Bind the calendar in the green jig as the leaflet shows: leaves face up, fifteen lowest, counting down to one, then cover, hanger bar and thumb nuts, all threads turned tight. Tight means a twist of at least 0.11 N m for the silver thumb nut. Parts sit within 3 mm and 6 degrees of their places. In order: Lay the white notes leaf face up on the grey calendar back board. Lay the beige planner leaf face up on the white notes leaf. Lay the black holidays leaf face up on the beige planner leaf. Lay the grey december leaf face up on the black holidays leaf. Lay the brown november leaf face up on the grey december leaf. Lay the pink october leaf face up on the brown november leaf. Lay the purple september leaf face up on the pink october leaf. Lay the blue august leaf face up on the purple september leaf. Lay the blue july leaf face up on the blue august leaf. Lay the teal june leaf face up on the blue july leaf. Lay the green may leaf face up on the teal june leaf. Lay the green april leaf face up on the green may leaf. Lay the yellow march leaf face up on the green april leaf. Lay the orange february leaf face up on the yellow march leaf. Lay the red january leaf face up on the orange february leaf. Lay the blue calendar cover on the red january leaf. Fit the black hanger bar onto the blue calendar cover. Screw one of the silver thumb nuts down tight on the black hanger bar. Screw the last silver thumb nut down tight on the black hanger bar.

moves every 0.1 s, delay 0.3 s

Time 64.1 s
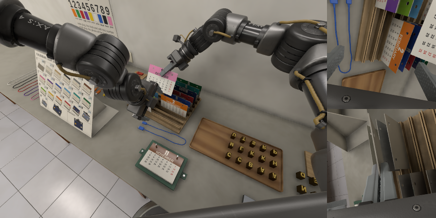C550 R499594374427568491544556570001e591541331 L491598344531580551542440568110e416510309 E494550

R499501483494500505500 L506506520
R500502490496500503500 L505507511
R500501495 L503504504
hold
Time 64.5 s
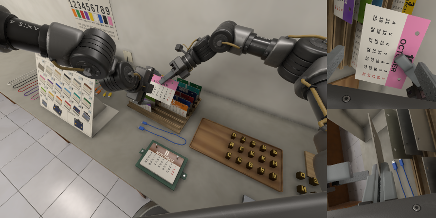C550 R498595364422560483539568562001e598548329 L492594357537570561537428559110e411516310 E494550

R499499499499499500500
hold
R500500500500500500500
L501502502
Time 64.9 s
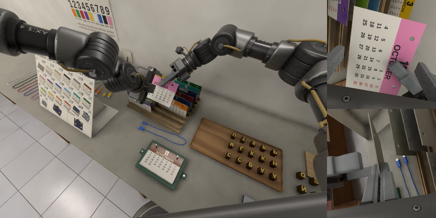C550 R498595362421559481538570561001e599549329 L492595358537570561537428559110e411517311 E494550

L503506506
L505509508500501499500
L504509507
L503507505
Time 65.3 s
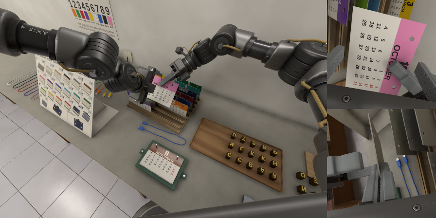C550 R498595362421559481538570561001e599549329 L493596359537570561537428559110e412518311 E494550

L502503503
hold
hold
L500500500500500500487
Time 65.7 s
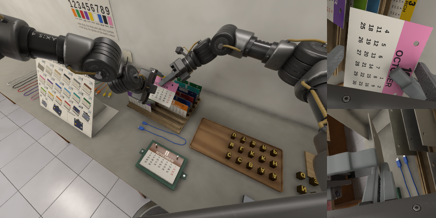C550 R498595362421559481538570561001e599549329 L494599361538569561537428559110e412521312 E494550

hold
hold
hold
hold
